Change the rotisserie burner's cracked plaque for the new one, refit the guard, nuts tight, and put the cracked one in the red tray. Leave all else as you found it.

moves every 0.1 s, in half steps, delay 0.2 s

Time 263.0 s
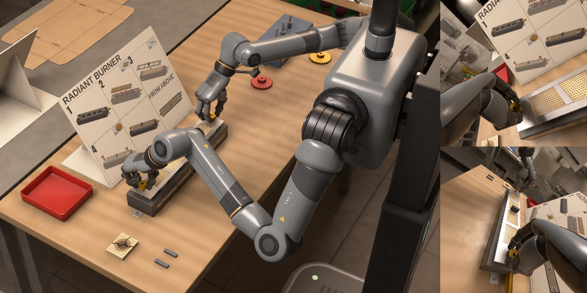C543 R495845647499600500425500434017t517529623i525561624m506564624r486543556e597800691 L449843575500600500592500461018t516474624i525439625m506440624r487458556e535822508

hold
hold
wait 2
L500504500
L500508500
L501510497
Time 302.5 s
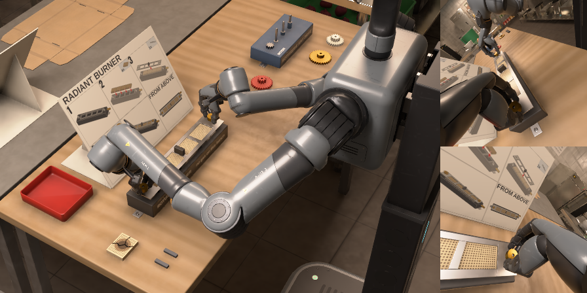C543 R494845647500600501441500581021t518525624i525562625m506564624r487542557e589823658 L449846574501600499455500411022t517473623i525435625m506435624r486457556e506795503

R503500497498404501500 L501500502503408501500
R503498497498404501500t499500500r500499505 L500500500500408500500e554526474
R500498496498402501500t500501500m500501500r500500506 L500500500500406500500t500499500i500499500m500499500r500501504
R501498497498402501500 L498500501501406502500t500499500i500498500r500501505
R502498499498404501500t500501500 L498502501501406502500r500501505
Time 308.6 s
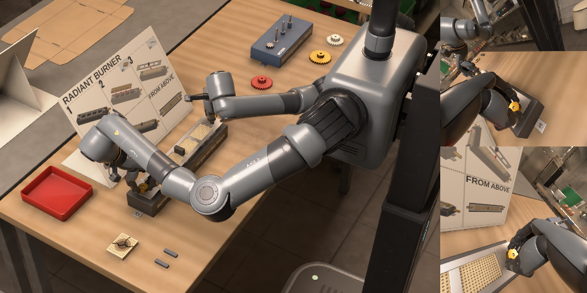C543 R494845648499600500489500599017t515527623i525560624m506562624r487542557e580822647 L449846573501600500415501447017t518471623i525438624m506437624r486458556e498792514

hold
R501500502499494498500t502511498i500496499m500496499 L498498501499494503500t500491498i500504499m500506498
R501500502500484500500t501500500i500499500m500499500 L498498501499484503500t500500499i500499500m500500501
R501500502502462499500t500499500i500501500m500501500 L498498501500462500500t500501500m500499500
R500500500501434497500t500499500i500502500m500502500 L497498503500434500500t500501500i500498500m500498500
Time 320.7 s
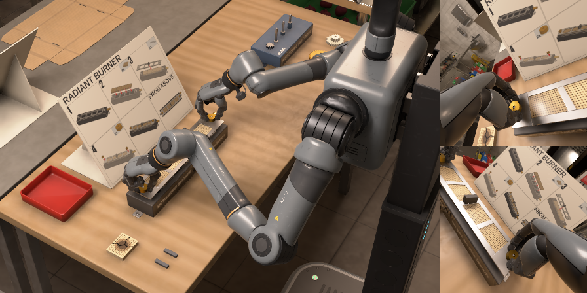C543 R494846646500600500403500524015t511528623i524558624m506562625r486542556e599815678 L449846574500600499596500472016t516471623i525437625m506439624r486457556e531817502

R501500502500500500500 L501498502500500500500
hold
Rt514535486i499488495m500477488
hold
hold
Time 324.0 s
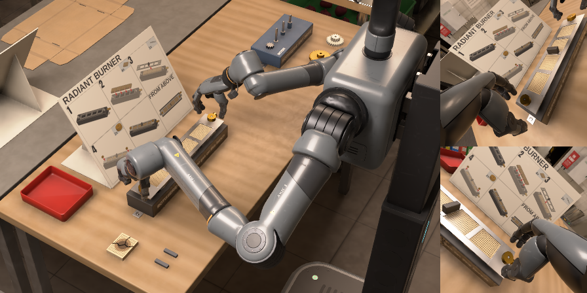C543 R494839647500600501409500541051t517513624i527580624m506580624r487541564e595816674 L445839563499600500553500415064t518493624i527413625m506413624r487460565e525798485

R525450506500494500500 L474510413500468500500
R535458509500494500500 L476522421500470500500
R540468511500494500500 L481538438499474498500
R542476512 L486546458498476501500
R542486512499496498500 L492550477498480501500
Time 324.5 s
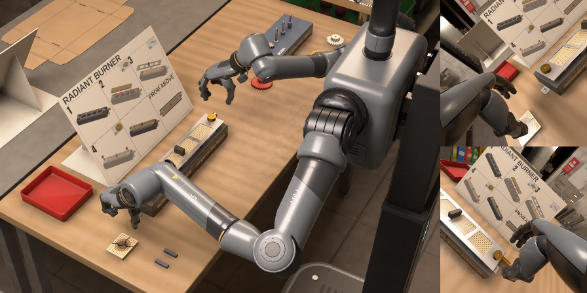C543 R501827648499600501407499536050t516513623i527580625m506580624r487540566e598815677 L438844541500600500575500434066t517495624i527412625m506412624r487460567e533797480

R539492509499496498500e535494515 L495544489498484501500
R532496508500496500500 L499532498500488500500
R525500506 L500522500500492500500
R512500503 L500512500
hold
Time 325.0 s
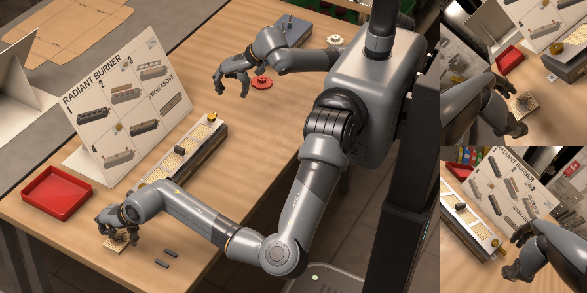C543 R510824650499600500406499533050t516513623i527580625m506580624r487540566e606814680 L437854538500600500583500445066t517495624i527412625m506412624r487460567e535802482

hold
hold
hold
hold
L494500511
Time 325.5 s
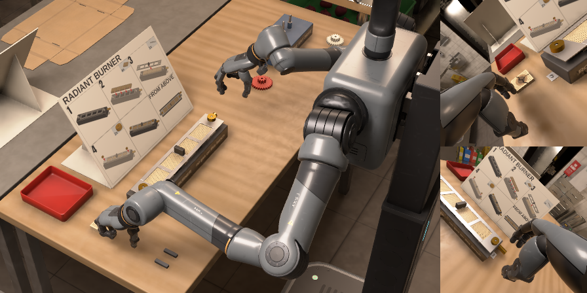C543 R511824650499600500406499533050t516513623i527580625m506580624r487540566e608814680 L437855538500600499584500445066t517495624i527412625m506412624r487460567e536803482

L485500524
L473500538
L467500548
L465500555
L467498552
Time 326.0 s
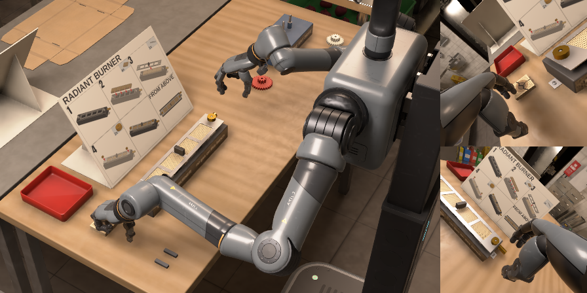C543 R511824650499600500406499533050t516513623i527580625m506580624r487540566e608814680 L433855544500600499584500445066t517495624i527412625m506412624r487460567e532804485

L472498545500502500500
L477500537
L480500529
L486500522501500502500
L494498511
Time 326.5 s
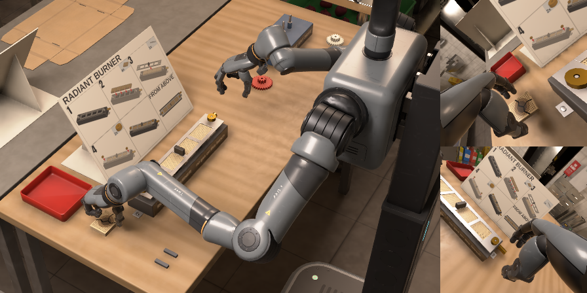C543 R511824650499600500406499533050t516513623i527580625m506580624r487540566e608814680 L425855556501600499583499445066t517495624i527412625m506412624r487460567e522806495

hold
hold
L500500500
hold
L500504500
L499510498
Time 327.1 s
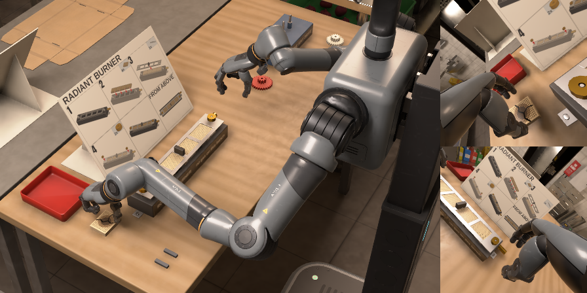C543 R511824650499600500406499533050t516513623i527580625m506580624r487540566e608814680 L424855558500600500583500445066t517495624i527412625m506412624r487460567e520807498

L499512498
L499512498
L499512498
L499512498
L500510500
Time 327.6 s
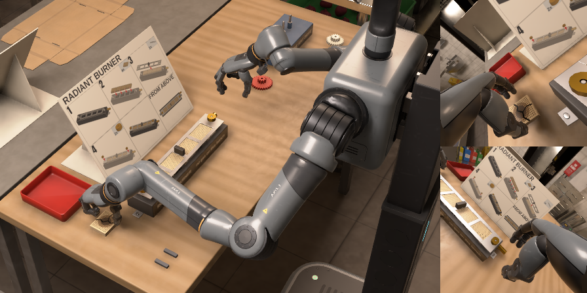C543 R511824650499600500406499533050t516513623i527580625m506580624r487540566e608814680 L424857558500600500583500445066t517495624i527412625m506412624r487460567e520807498

L500510500
L500510500
L500510500
L500512500
L500512500
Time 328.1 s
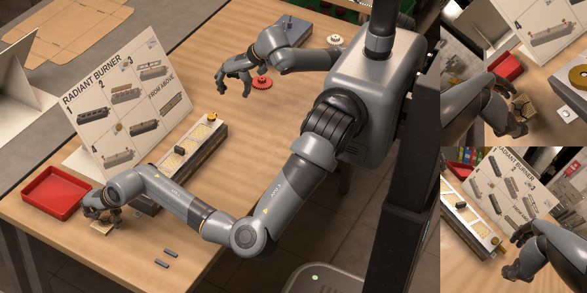C543 R511824650499600500406499533050t516513623i527580625m506580624r487540566e608814680 L423860558500600500583500445066t517495624i527412625m506412624r487460567e520808499

L500510500
hold
hold
Lt499499500m500501500
Lt499495500i500504500m500505501
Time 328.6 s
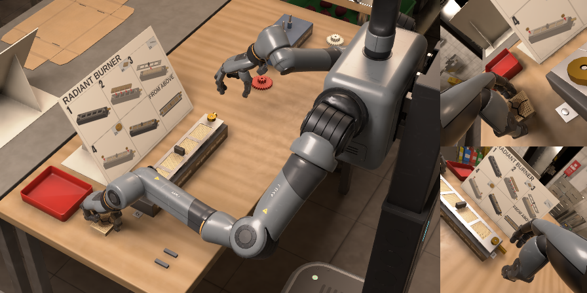C543 R511824650499600500406499533050t516513623i527580625m506580624r487540566e608814680 L423863558500600500583500445066t517495624i527412625m506412624r487460567e520809500

hold
Lt500495500m500505500
Lt500496500i500504500m500505500
Lt500496500i500504500m500505500
Lt500496500i500504500m500505500
Lt500501500i500505500m500501500
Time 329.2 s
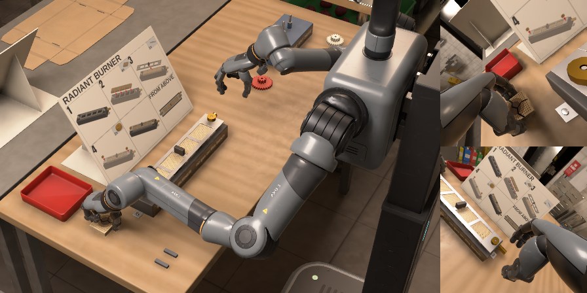C543 R511824650499600500406499533050t516513623i527580625m506580624r487540566e608814680 L423863558500600500583500445054t517489624i527417625m506419625r487460567e520809500

Li500505500
Lt500499500i500501500m500501500
Lt501492499i500501499m500504499r500500499
Lt501486499i500503499m500506498r500500497
Lt501485498i500505499m500507498
Lt501487499i500506500r500500497
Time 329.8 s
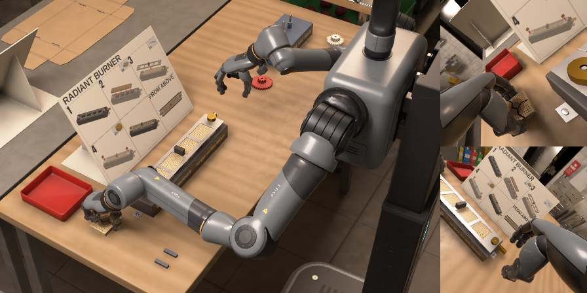C543 R511824650499600500406499533050t516513623i527580625m506580624r487540566e608814680 L423863558500600500583500445052t516489624i526421625m506421625r487460567e520809500

Lt501486499i499507500m500508499r500500497
Lr500500497
Lr500500497
hold
L500496500r500500497
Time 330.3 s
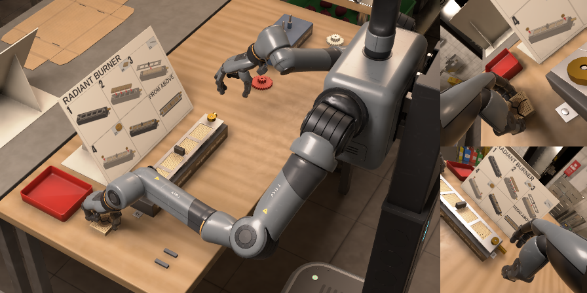C543 R511824650499600500406499533050t516513623i527580625m506580624r487540566e608814680 L423863558500600500583500445049t517487624i526421625m506422625r487460562e520809500

L500488500
L500476500500498500500
L500466500r500499499
L495458502500498500500
L487454510500496500500
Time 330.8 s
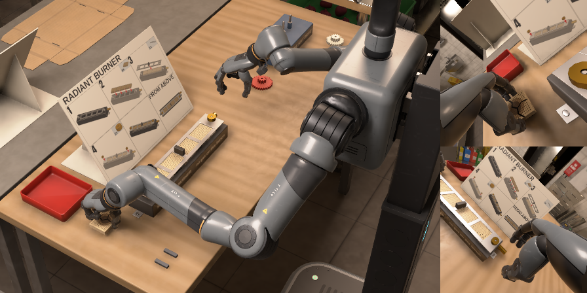C543 R511824650499600500406499533050t516513623i527580625m506580624r487540566e608814680 L423860558500600500584500445049t517488624i526422625m506422625r487460558e520808499

L469458523r500499499
L448468535500496500500
L431480546500494500500
L422490555500494500500
L423494554498496501500
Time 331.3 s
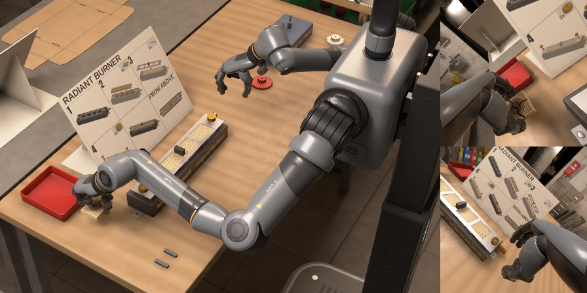C543 R511824650499600501406499533050t516513623i527580625m506580624r487540566e608814680 L417850562500600500585500448049t517488624i526422625m506422625r487458557e514805503

L432498548498496501500
L441500540501496502500
L449500534501496502500
L461502526
L474504520499498503500
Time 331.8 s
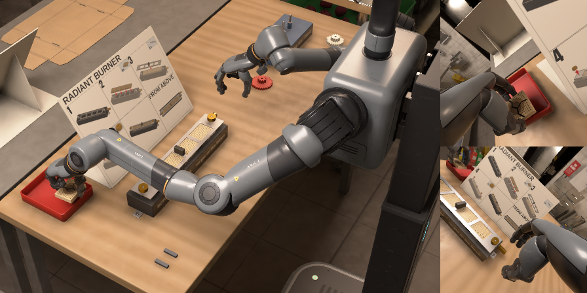C543 R511824651499600501406499533050t516513623i527580625m506580624r487540566e608814680 L397849575501600499588499452049t517488624i526422625m506422625r487458557e499798525

L485506511
L495502502501498502500
hold
hold
L500500500
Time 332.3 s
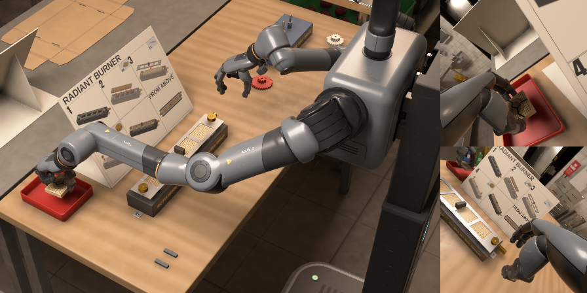C543 R511824651499600500406499533050t516513623i527580625m506580624r487540566e608814680 L391850580500600499588500453049t517488624i526422625m506422625r487458557e495793536

L500506504
L499514507
L497522508
L497528508
L498536505t500486498r500499500
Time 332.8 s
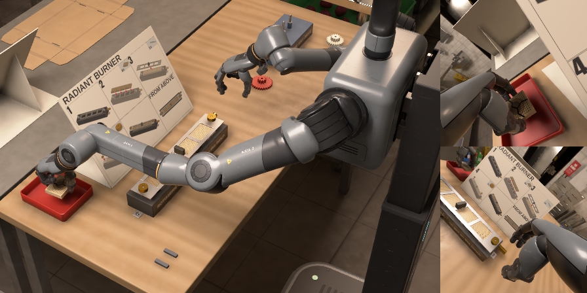C543 R511824650499600500406499533050t516513623i527580625m506580624r487540566e608814680 L391851580500600499589500454049t517488624i526422625m506422625r487458557e495794537

L501544502
L500536500
L502524499
L500510500
L502504499500498500500
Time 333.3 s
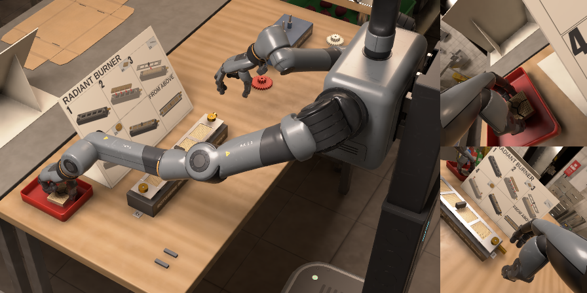C543 R511824650499600500406499533050t516513623i527580625m506580624r487540566e608814680 L390861581500600500589500454049t516487623i526422625m506422625r486457557e494792545

R500500500
hold
Lt501489499i500504499m500505499
Lt500496500i500501500m500502500
L500502500t500501500i500499500m500499500
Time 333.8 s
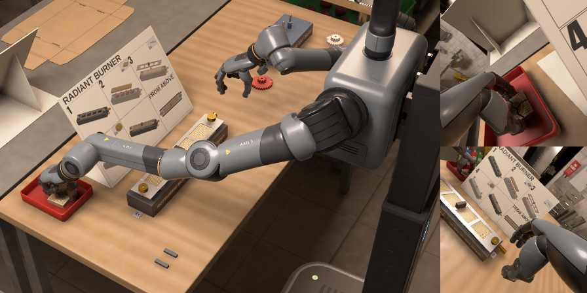C543 R511824651499600500406499533050t516513623i527580625m506580624r487540566e608814680 L390862581499600500589500454050t516488623i526421625m506422625r486457557e494792545

Lt500501500i500499500m500499500
Lt500502500i500498500m500498500
Lt500502500i500497500m500497500
L500498500t500505500i501493500m500492500r500501501
L500490500t501507500i501492500m500489500r500501505
L499480498t501504500r500503507
L501466497t501501500m500497500r500502507
L501454497m500501500r500501505
